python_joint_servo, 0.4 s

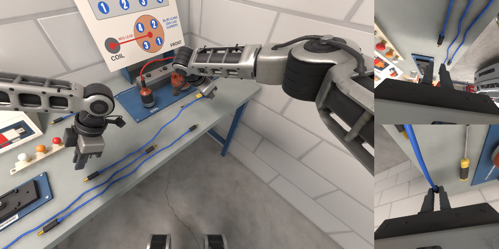R joints 87 2 -106 59 64 -88 -62, 587 -90 915, 33 -46 -82, 83 55 3, 13. L joints 98 48 -123 116 91 -100 12, 303 305 904, -36 50 -79, -81 -59 0, 16. Torso joints 427. Base. Head 0 50. Camera 117 0 1295, 64 0 -77, 0 -100 0
right.servo_j([1.524, 0.042, -1.853, 1.033, 1.118, -1.544, -1.078])
right.gripper.move(0.013)
left.servo_j([1.713, 0.836, -2.145, 2.016, 1.595, -1.751, 0.218])
left.gripper.move(0.016)
torso.move(0.427)
base.move(0.000, 0.000, 0.000)
head.move(-0.001, 0.879)

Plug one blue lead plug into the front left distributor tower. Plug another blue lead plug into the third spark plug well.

right.gripper.move(0.000)
left.servo_j([1.607, 0.697, -2.190, 1.872, 1.597, -1.795, 0.224])
left.gripper.move(0.032)
head.move(0.000, 0.876)
